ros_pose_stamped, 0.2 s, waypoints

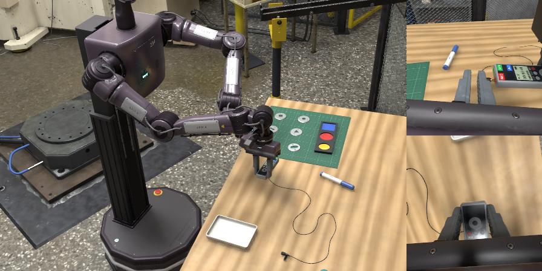R 688 -164 129, 8 -19 -98, -99 6 -9, 37. L 678 -38 133, 94 -6 -34, -9 -99 -6, 9. Camera 1228 -1411 1296, -42 69 -59, 87 48 -7
right_pose: {position: {x: 0.6879, y: -0.1642, z: 0.1287}, orientation: {x: 0.679, y: -0.727, z: 0.099, w: 0.036}}
right_gripper: {position: 0.0373}
left_pose: {position: {x: 0.6784, y: -0.0379, z: 0.1327}, orientation: {x: 0.816, y: -0.053, z: 0.575, w: 0.001}}
left_gripper: {position: 0.0094}

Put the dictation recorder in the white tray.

right_pose: {position: {x: 0.6876, y: -0.1638, z: 0.1292}, orientation: {x: 0.679, y: -0.726, z: 0.099, w: 0.037}}
right_gripper: {position: 0.0000}
left_pose: {position: {x: 0.6766, y: -0.0456, z: 0.1328}, orientation: {x: 0.816, y: -0.057, z: 0.575, w: 0.003}}
left_gripper: {position: 0.0097}
